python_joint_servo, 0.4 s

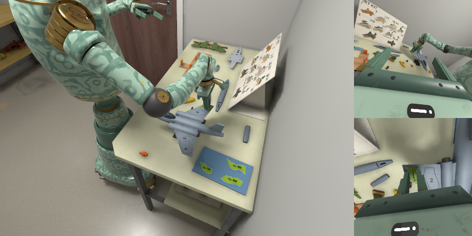R joints 50 36 -62 90 81 -106 -64, 489 -231 895, 12 -9 -99, -59 -81 0, 18. L joints -30 37 28 136 -82 61 -57, 325 239 1128, 54 -84 -12, -77 -54 35, 110. Torso joints 418. Base. Camera 223 -838 1540, 13 65 -75, 98 -22 -2
right.servo_j([0.876, 0.623, -1.090, 1.573, 1.417, -1.856, -1.118])
right.gripper.move(0.018)
left.servo_j([-0.518, 0.653, 0.494, 2.368, -1.438, 1.072, -1.002])
left.gripper.move(0.110)
torso.move(0.418)
base.move(0.000, 0.000, 0.000)

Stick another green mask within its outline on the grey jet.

right.servo_j([0.896, 0.652, -1.084, 1.617, 1.466, -1.897, -1.090])
left.servo_j([-0.518, 0.652, 0.495, 2.369, -1.438, 1.072, -1.004])
